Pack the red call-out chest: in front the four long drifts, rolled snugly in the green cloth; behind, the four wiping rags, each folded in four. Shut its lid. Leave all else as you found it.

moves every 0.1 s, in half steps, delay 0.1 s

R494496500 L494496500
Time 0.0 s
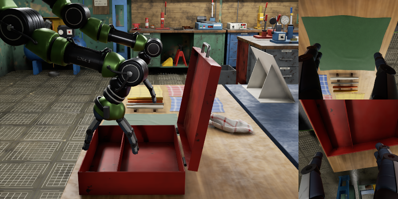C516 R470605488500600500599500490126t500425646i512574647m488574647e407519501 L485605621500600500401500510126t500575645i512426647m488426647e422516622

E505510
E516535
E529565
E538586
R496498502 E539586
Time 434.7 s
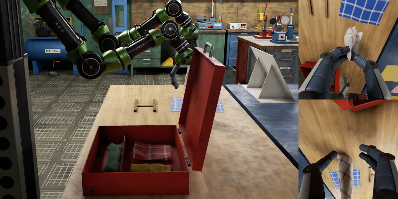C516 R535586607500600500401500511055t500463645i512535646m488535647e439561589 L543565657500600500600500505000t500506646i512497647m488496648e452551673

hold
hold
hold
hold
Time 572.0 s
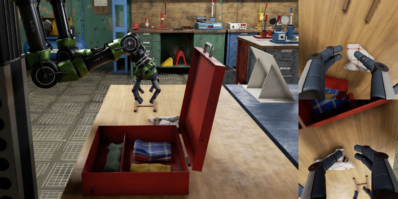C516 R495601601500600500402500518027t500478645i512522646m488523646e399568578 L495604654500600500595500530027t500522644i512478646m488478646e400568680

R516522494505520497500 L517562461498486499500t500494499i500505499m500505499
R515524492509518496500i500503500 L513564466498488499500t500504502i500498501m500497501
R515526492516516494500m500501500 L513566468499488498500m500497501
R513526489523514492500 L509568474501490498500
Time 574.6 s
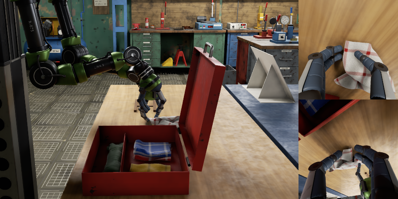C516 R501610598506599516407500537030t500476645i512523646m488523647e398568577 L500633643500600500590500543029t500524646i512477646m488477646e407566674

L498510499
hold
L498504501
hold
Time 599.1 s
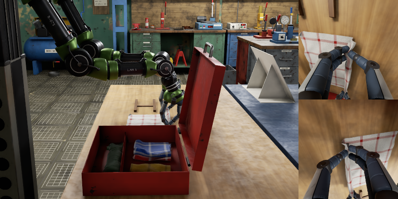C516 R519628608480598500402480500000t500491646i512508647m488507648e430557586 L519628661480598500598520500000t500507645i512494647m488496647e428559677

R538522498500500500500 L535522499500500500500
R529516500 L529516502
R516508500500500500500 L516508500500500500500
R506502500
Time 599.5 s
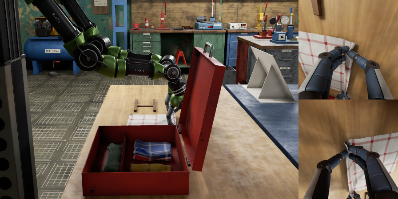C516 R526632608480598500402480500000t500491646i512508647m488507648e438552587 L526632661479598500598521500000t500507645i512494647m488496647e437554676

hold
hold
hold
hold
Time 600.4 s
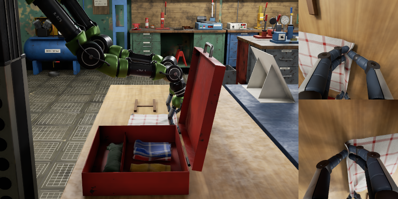C516 R527633608480598500402480500001t500491645i512510646m488508647e440551587 L527633661481598500598519500000t500508644i512493646m488493646e438553676

R494502500499500487500t500477501i500522501m500523500 L494502498501500488500t500525501i500476500m500476500
R496500501499500487500t500488500i500512500 L496502499499500487500t500512500i500487500m500487500
R496500501499500487500 L496500501499500487500
R494498500499500487500i500501500m500502500 L494500500499500487500
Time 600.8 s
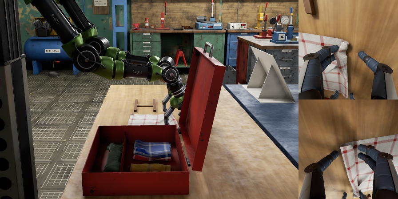C516 R527633608487599500401487500049t500466646i512533647m488532647e436554587 L527633661487599500599513500049t500534645i512468646m488468646e434555676

R494498500501500488500 L494498500499500487500
R494498500501500488500 L494498500499500487500
R494498498501500488500 L494498500499500487500
R492500498499500487500 L494498500501500488500
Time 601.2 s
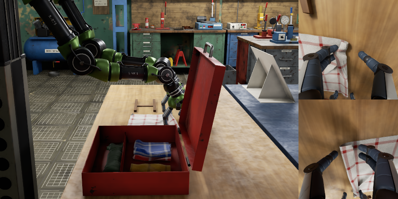C516 R527633608494600500400494500051t500466646i512533647m488533647e431557586 L527633661494600499600506500050t500534645i512467647m488467647e430558677

R494498498499500487500 L494498498501500488500
R492500500499500487500 L494498500501500488500
R494498500499500487500 L492500500499500487500
R494498500499500487500 L494500500499500487500
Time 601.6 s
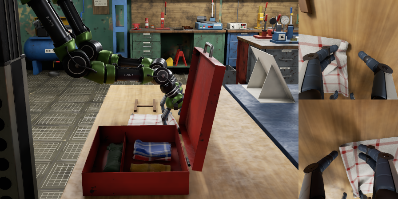C516 R526633607501600500400501500051t500466646i512533647m488533647e427559585 L526633661500600500600500500050t500534645i512467647m488467647e425560677

R494498500501500488500 L492500500499500487500
R494498500501500488500 L494498498499500487500
hold
hold
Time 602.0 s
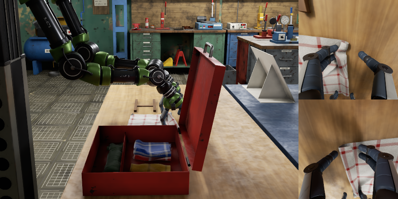C516 R525633608507600500400507500051t500466646i512533647m488533647e423561584 L526633661507600499600493500050t500534645i512467647m488467647e421562678

L498498499501500498500
hold
hold
hold
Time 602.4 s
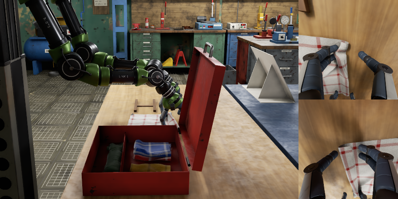C516 R525633608508600500400508500051t500466646i512533647m488533647e421562584 L525633661508600500600492500050t500534645i512467647m488467647e420562678

R502500499 L502500501
R508502500 L508502500
R519502499501500498500 L518502501
R525502501 L525502501
R529500500 L529500500501500498500
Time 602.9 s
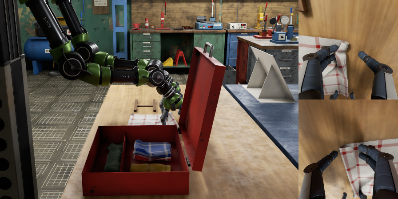C516 R527634608508600500400508500051t500466646i512533647m488533647e423561585 L527633661508600500600492500050t500534645i512467647m488467647e421562678

R529500500 L529500500
R532496498499500498500 L531500500
R532498498 L531500500
R531498500 L531500500
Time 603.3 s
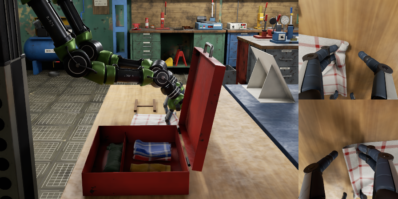C516 R532634608509600500400509500051t500466646i512533647m488533647e428559585 L532634660509600500600491500050t500534645i512466647m488467647e426560677

R531498500 L531500500499500498500
R533498501501500498500 L531500500
R531498500 L531498500i500501500
R527498501 L527500501
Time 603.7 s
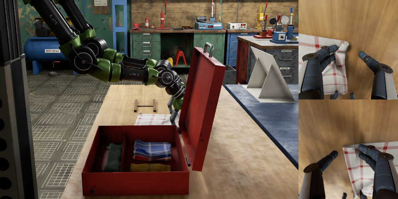C516 R537634607510600499400510500051t500466646i512533647m488533647e434555587 L537634660509600500600491500051t500534645i512466647m488467647e432557676

R519498499 L521500499501500498500
R511498499 L512500501
hold
hold
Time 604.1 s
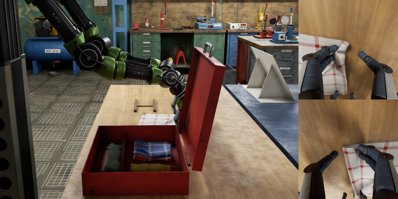C516 R541634607510599500401510500051t500466646i512533647m488533647e438553587 L541634661510600500600490500050t500534645i512467646m488467647e437554676

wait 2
R494494500t500509500i500491500m500492500 L494494498t500492500i500508500m500509500
R489488501t500512500i500488500m500488500 L490488499t500488500i500512500m500512500
R485480500t500512500i500488500m500488500 L485480500500500500500t500488500i500512500m500512500
R483472502501500504500t500512500i500488500m500488500 L482474499499500502500t500488500i500512500m500512500
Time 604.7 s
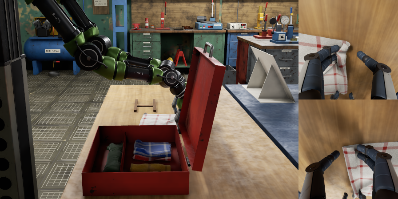C516 R541633607510599500401510500038t500472646i512527647m488528647e437553587 L541633661510600500600490500038t500528645i512472646m488473647e436554676

R479470501500500506500t500503499i500497499m500498499 L480470499500500506500t500498500i500501500m500502500
R479470502499500510500t500508497i500493498m500494498 L478470498499500510500t500493497i500505498m500506498
R479474502499500510500t500501500i500499500m500499500 L480474497501500511500t500499500i500501500m500501500
R481480503499500510500t500507498i500495499m500494499 L480480497499500510500t500493498i500505499m500506498
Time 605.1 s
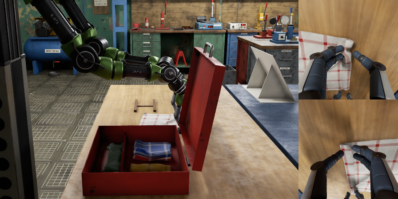C516 R538629608508600500400508500020t500482645i512518646m488519646e434555587 L538629660507600500600493500021t500519645i512481646m488481646e433556676

R481488501499500510500t500510497i500492498m500492498 L482488497499500510500t500490497i500508498m500509498
R483494502501500511500t500499500i500501500m500501500 L484492498500500508500t500500501i500501501m500502501
Rt500502500i500497500m500498500 L488498499500500506500t500501501i500500501m500500501
R492500500t500494503i500503502m500502502 L490500497t500496499i500504499m500503499
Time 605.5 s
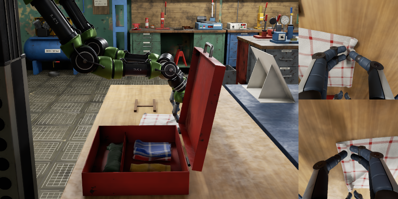C516 R535627608502600500400502500006t500489643i512512645m488513645e434555587 L535627660502600499600498500006t500511643i512487645m488488645e433556676

Rt500501500i500499500m500499500 Lt500503501i500500501m500498500
R496502501t500497502i500502501m500501501 L496502499i500499501m500498501
Rt500498501 Lt500505502
hold
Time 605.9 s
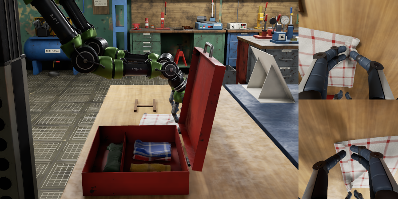C516 R535627608500600500400500500010t500486644i512513646m488514646e434555587 L535627660500600500600500500010t500514644i512486646m488487646e433556676

R498498499 Lm500499500
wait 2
R499508502
R501520502
R501528504
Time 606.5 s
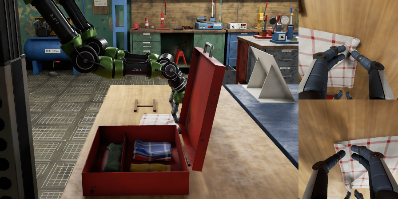C516 R534628608500600500400500500013t500484645i512515647m488515647e434555587 L534627660500600500600500500014t500516645i512485647m488485646e433556676

R501528504
R501520502
hold
hold
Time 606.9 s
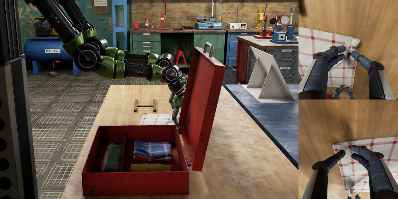C516 R535632609500600500400500500013t500484645i512515647m488515647e436554587 L535627660500600500600500500014t500516645i512485647m488485646e433556676

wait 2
R498500499
R498502499
R498506499
R498508499
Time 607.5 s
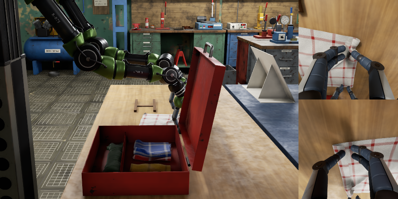C516 R535633609500600500400500500013t500484645i512515647m488515647e437553588 L534627660500600500600500500014t500516645i512485647m488485646e433556676

R498508501
R498508501
R498506501
R498506499
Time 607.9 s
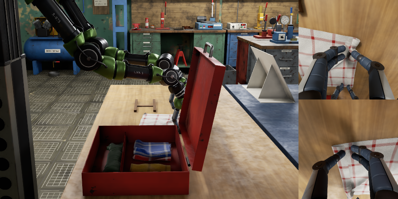C516 R535634609500600500400500500013t500484645i512515647m488515647e437553588 L535627660500600500600500500014t500516645i512485647m488485646e433556676

hold
hold
Rt500498501
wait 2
R498504499t500488501i500510500m500508500
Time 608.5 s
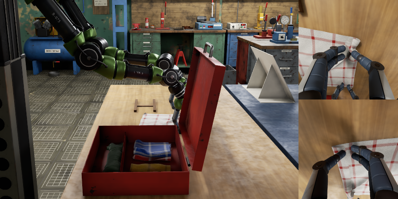C516 R536635609500600500400500500013t500485645i512515647m488515647e438553588 L534627660500600500600500500014t500516645i512485647m488485646e433556676

R500504500t500476500i500521499m500517500
R502504499t500469500i500528499m500520500
R504504499t500471499i500526498
R504504499t500479499i500518498m500510500
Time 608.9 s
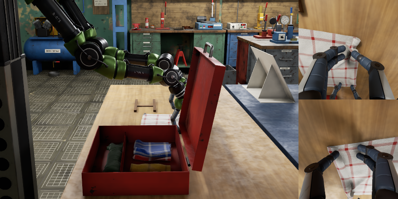C516 R536635609500600500400500500051t500464645i512535646m488530647e438552588 L534627660500600500600500500014t500516645i512485647m488485646e433556676

R504504499t500487499i500509499m500508500
R504502499t500503501i500496501m500498500
R507502498t500515500i500486501m500492499
R507502498t500522498i500481500m500487498
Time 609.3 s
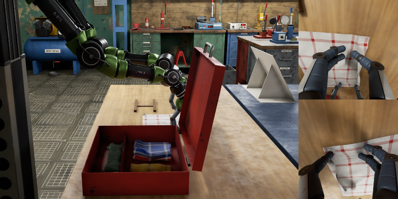C516 R537635609500600500400500500065t500456644i512544645m488531646e440551588 L534627660500600500600500500014t500516645i512485647m488485646e433556676

R504502499
R502502499t500512498i500488499m500491499
R502502499t500505500i500493500m500495500
R504500499t500501502i500496501m500497501
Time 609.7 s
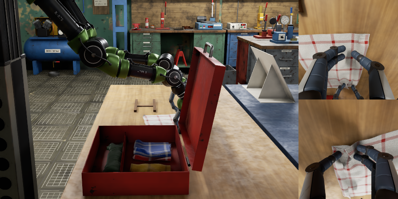C516 R539635609500600500400500500030t500476642i512528645m488519644e442550589 L535627660500600500600500500014t500516645i512485647m488485646e433556676

R504500499t500499502
R506500500m500500501
R504502499m500500501
R502502499t500498501
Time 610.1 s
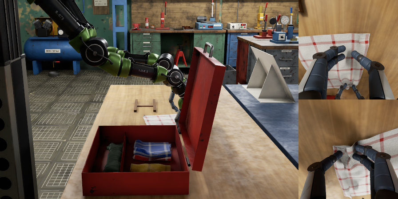C516 R540635609500600500400500500027t500477644i512526646m488517645e443548589 L534627660500600500600500500014t500516645i512485647m488485646e433556676

hold
Rt500497502i500500501
hold
Rt500497501
Rt500498501i500499500
hold
R496500499m500500501 L498496499t500508500i500492500m500492500
R496496499i500498500m500502501 L498494499
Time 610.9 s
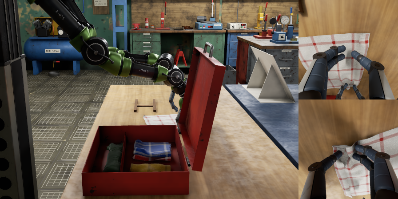C516 R541635609500600500400500500028t500477645i512526646m488517646e444548589 L534627660500600500600500500014t500516645i512485647m488485646e433556676

R496488499t500499501m500505501 L498492499
R496476499i500498500m500505500 L496490501
R496468499 L494486500
R492464500 L489486501
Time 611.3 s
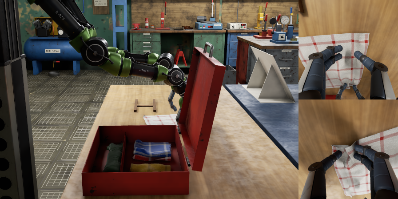C516 R541633609500600500400500500030t500476646i512524646m488521647e443549589 L535626660500600500600500500029t500524645i512478647m488477647e432556676

R490464499 L485486502500498500500
R487464501500498500500 L481486501500494500500
R485468500500494500500 L479484501500490500500
R484468500500490500500 L475486499500484500500
